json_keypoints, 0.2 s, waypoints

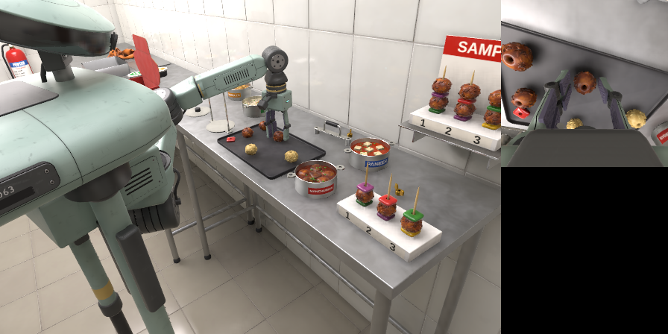R 770 60 33, 0 0 -100, -2 -100 0, 47. Base. Camera -48 -569 536, 62 59 -52, 64 -76 -10
{"arm": {"points": [770.4, 59.3, 152.9, 771.1, 93.3, 33.0, 769.8, 25.9, 32.8]}, "base": [0.0, 0.0, 0.000]}

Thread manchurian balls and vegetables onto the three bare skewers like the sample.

{"arm": {"points": [770.4, 59.0, 151.9, 770.9, 84.0, 32.0, 769.9, 34.5, 31.9]}, "base": [0.0, 0.1, 0.000]}
